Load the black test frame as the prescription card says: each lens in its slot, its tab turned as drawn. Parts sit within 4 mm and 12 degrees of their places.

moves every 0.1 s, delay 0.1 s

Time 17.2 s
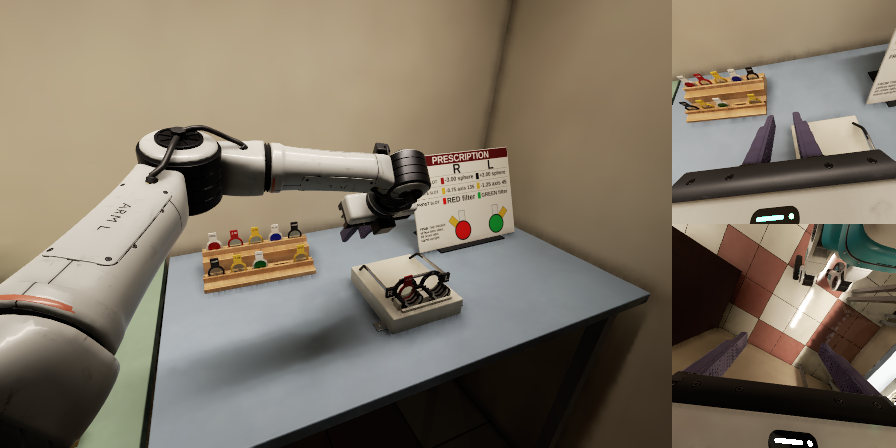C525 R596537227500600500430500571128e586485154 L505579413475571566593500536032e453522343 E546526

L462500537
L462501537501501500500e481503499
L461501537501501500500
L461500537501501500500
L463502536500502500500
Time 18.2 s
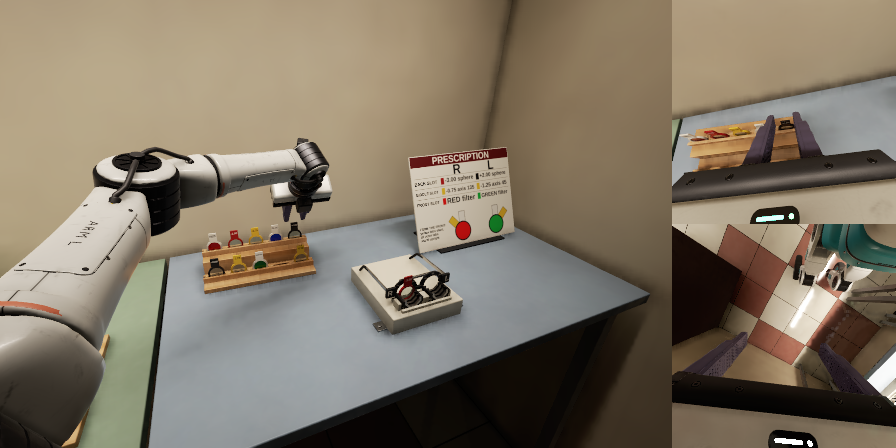C525 R596538227500600500430500571128e586485154 L469584447477571566595500532032e439529343 E546526

hold
hold
L500508500
L501515500
L501517500
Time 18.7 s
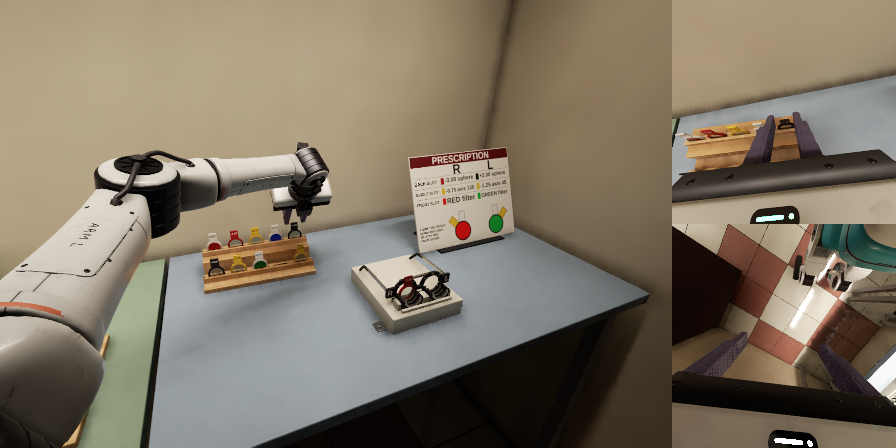C525 R596538227500600500430500571128e586485154 L470587447477571567595500532032e439530343 E546526

L501513500
L500508499
hold
hold
L500500500500500500468
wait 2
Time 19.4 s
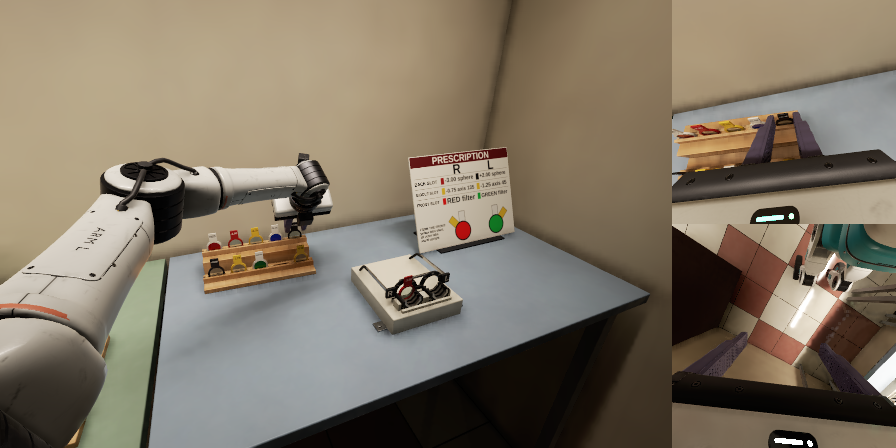C525 R596538227500600500430500571128e586485154 L470591447477571567595500532032e439532343 E546526

hold
hold
hold
L500498500
L500487500
L501475499
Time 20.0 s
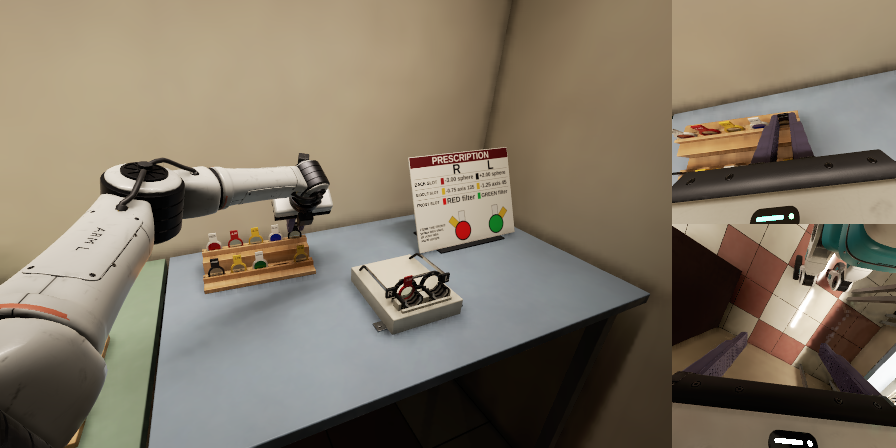C525 R596538227500600500430500571128e586485154 L470591447477571567595500532018e439532343 E546526

L505463496e500484498
L511457492e503481498
L524465484e508485499
L535478476500499500500e513488500
L541489472
